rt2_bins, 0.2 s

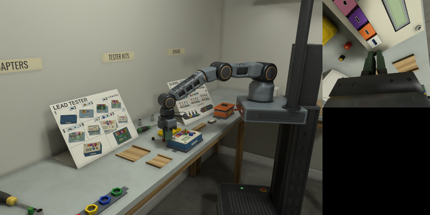R 574 353 60, -3 -1 -100, -64 77 1, 8. Base. Camera 429 1469 540, 15 -95 -28, -99 -16 -1

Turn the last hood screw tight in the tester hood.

0 130 124 128 126 127 42 194 128 128 128
